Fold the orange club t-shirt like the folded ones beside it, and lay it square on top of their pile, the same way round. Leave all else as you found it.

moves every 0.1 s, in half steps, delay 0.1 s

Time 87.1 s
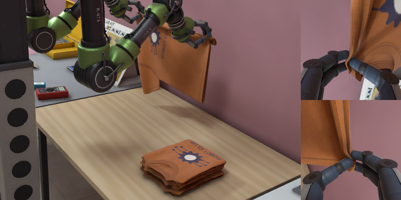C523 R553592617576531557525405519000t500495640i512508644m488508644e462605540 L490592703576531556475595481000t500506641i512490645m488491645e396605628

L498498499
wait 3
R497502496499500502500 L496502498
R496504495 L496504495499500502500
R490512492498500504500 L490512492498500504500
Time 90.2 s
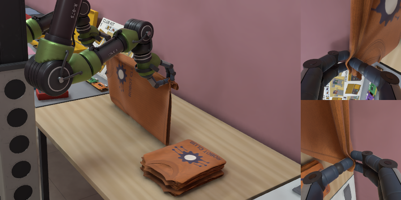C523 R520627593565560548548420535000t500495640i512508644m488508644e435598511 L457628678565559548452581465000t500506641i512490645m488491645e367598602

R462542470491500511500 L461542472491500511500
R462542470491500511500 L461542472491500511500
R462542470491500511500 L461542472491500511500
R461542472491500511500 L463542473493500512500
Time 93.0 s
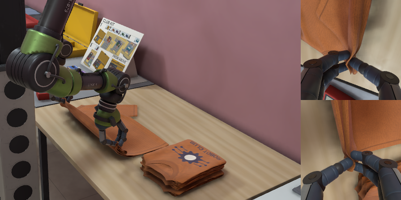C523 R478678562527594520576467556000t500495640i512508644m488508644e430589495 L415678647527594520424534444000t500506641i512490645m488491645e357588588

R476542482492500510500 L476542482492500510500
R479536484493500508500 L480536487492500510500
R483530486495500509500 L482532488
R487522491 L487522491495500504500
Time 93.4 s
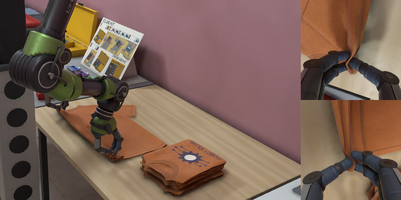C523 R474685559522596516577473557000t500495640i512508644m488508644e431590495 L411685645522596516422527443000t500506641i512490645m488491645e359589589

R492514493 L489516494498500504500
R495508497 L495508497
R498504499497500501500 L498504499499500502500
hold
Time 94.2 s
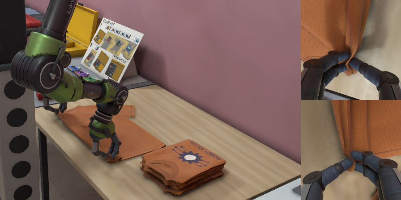C523 R472687558520597515578476558000t500495640i512508644m488508644e432591496 L409688643520597515422525443000t500506641i512491645m488491645e359590589

hold
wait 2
R504502502 L501502503
hold
hold
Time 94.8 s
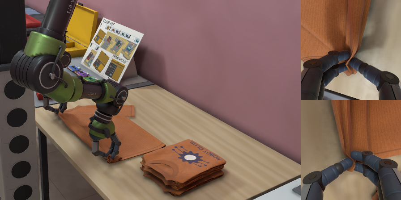C523 R472687558520597515578475557000t500495640i512508644m488508644e432591496 L409688643520597515422525443000t500506641i512491645m488491645e360590589

L501500503
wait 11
Rt500518490i500483492m500482492 Lt500478487
R498500499499500502500t500516492i500485493m500485493 L498500499499500502500t500485492i500514493m500514493
R496498498498500504500t500510496i500490496m500490496 L496500498498500504500t500498500i500503499m500503499
R495498497t500497502i500501500m500501500 L495500497t500511504i500493502m500492502
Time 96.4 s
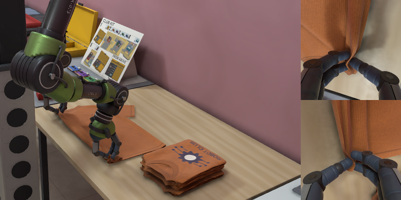C523 R472688558519597515578476557000t500495641i512508644m488508645e432591496 L409688644520597515422525443000t500506641i512490645m488491645e360590589

R495498497496500503500t500488504i500509502m500508502 L495500497497500505500t500513504i500492502m500491502
R494500494495500504500t500487504i500509502m500508502 L495500497t500513504i500491502m500491502
R493500496t500484504i500512502m500511502 L495498497495500504500t500509502i500493501m500493501
R493500496497500505500t500493502i500506501m500506501 L493498496495500504500t500504500m500496500
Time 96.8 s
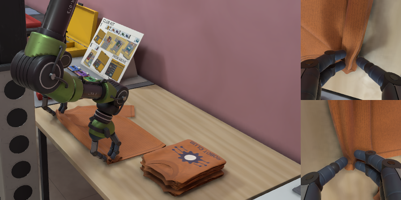C523 R471687557518598513579478558014t500484645i512515646m488515646e432591497 L408688643518598513421522442020t500519646i512483647m488483647e360590590

R493498496497500505500t500494500i500506500m500506500 L493498496495500504500t500503500i500496500m500496500
R496498495497500505500i500503500 L494500494497500505500t500502499
R495498497497500505500t500496500i500505500m500505500 L494500494497500505500t500504500i500496500m500495500
R495498497495500504500t500497500i500503500 L494500494497500505500t500503500
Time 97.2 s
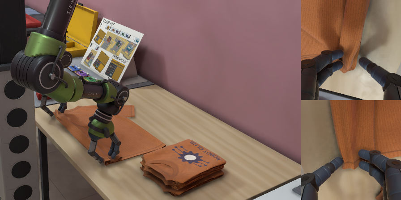C523 R470687556515598511579481558028t500477646i512522647m488521647e432591497 L407688642515598511421519442028t500523646i512478647m488479647e360591590

R493498496t500496500i500504500m500505500 L495498497495498504500t500504500i500495500m500495500
R494500494496500503500i500503500 L495498497
R496500495498500504500t500497500i500503500m500503500 L496498498496500503500t500503500i500497500m500497500
L496500498
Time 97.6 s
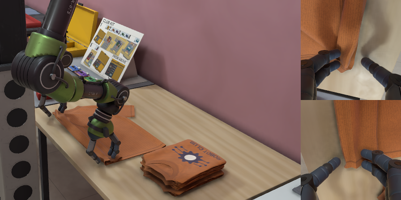C523 R469687556513599509579484559037t500473646i512526647m488526647e432591497 L406687641513599509421516441037t500527646i512474647m488474647e361591590

L498500499499500502500
hold
hold
L500500500
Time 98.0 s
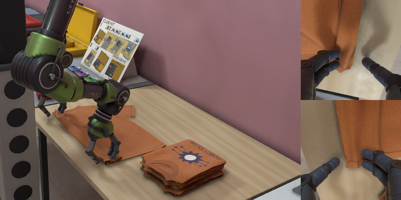C523 R469687555512599509580485559039t500471646i512527647m488527647e432591498 L406687641512599509421515441039t500529646i512473647m488472647e361591590

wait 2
R498500499499500502500 L499500497499500502500
R498500499495500504500 L497500496497500505500
R496502498493500508500 L497502494493500508500
R495502497492500510500 L495502493492500510500
R493502496491500511500 L494502490491502511500
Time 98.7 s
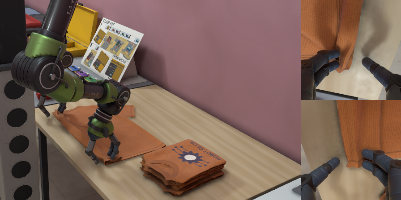C523 R469687555510599507580487559039t500471646i512527647m488527647e432592499 L405687641510599508420513441039t500529646i512473647m488472647e360591592

R491502495491500511500 L494500490491502511500
R489502494492500510500 L491500491492500510500
R489502491493500508500 L490500490493500508500
R487500491 L487502491
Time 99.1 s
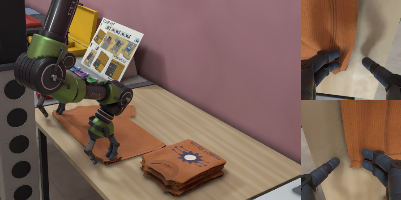C523 R467688554504600503580495559039t500471646i512527647m488527647e432593501 L404688639504600503420505441039t500529646i512473647m488472647e361593594

R487500491 L485500490
R485500490 L483500489
R485500490 L483500489
R485500490 L485500490
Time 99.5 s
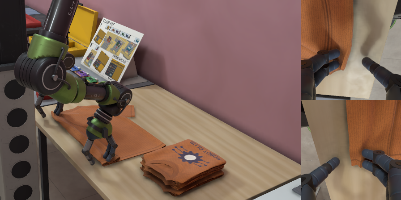C523 R465688553502600501580497559039t500471646i512527647m488527647e433593500 L402688637502600501419503441039t500529646i512473647m488472647e360592593

R485498490 L487498491
R487494491501500498500 L489496491501500498500
R489490491 L489492491502500496500
R490486492505500496500 L490486492505500496500
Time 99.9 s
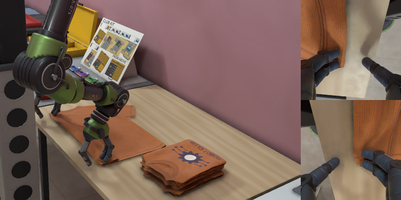C523 R463688551502600501580497559039t500471646i512527647m488527647e433592497 L400688635502600501419503441039t500529646i512473647m488472647e359591591

R494484494506500494500 L493482496506500494500
R496480498508500490500 L496482498506500494500
R500478500509498489500 L500482500507500492500
R500482500508500490500
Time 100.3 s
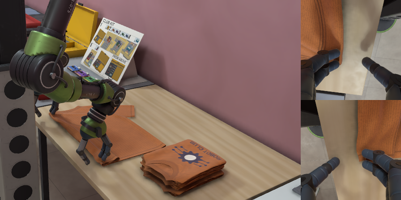C523 R461685550506600504580493559039t500471646i512527647m488527647e433589493 L399685634505600504420507441039t500529646i512473647m488472647e357588588

hold
hold
hold
hold
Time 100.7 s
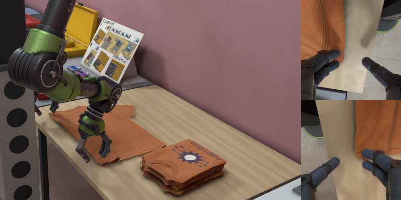C523 R462683550510599507580488559039t500471646i512527647m488527647e433587489 L399684634508600506420510441039t500529646i512473647m488472647e356587586

R501494503 L499496502
R502482501e503482499 L499482502e505482496
R500466500e502466501 L500466500e505466496
R500458500e502454501 L500456500e503454499
R500464500e502460501 L500464500e502460501
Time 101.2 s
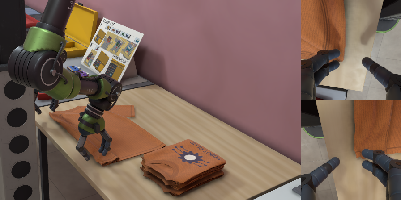C523 R462680550510599507580488559039t500471646i512527647m488527647e433585489 L399681635508600506420510441039t500529646i512473647m488472647e357585585

L502478501
hold
hold
hold
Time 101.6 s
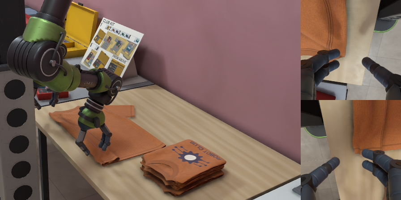C523 R462676550510599507580488559039t500471646i512527647m488527647e433580489 L399677634508600506420510441039t500529646i512473647m488472647e356580586

hold
R504498505t500506500i500494500m500494500 L505498503t500495500i500506500m500506500
R510496508 L514496508501500498500
R521496516501500498500m500494500 L531494515502500496500t500495500
R530494524502500496500t500504499i500497499m500497499 L545492522503500495500t500492498i500506498m500507498
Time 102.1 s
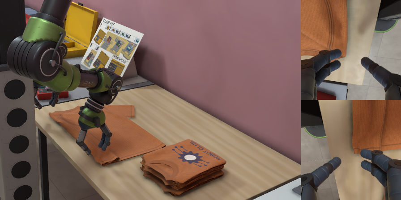C523 R462676550510599507580488559032t500475646i512524647m488524647e433580490 L399676635508600506420510441032t500525646i512476647m488476647e356580587

R540494531503500495500t500512496i500491497m500491497 L561492529504500493500t500499499i500501499m500502499
R548494538504500493500t500505499i500496499m500496499 L572490535505500491500t500500501
R555496542504500493500t500509497i500493498m500492498 L582490538505500491500t500502501i500498501
R558496543504500493500t500495502i500503501m500503501 L588492539505500491500
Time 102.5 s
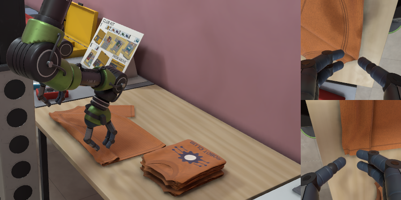C523 R468675554512599509579485559016t500484643i512517645m488517645e431583495 L408675639511599508420514441025t500522645i512480646m488480646e355583594

R562498545 L591494541504498493500
R560498544502500496500i500504502 L593498542
R562502545 L595500543
R562502545500500500500 L595502543
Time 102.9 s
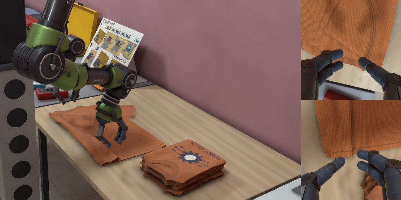C523 R477675561515598510579482559022t500480645i512519646m488519646e432587503 L422674645515598511421518441026t500522646i512478647m488480646e360589603

R563504546 L596504541
R562506545499500502500 L594506540499502502500
R562510545499500502500 L594508540
R562512545498500504500 L593508542498500504500
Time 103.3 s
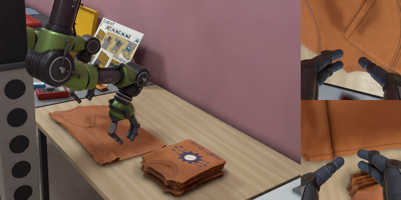C523 R487675569515598510579482559023t500479645i512520647m488519646e437592513 L437675652515598511421519441026t500522646i512478647m488480646e372594613

R562512545 L593510542496500503500
R560512544498500504500 L593510542
R560514544 L591512541496500503500
R558514543496500503500 L591514541
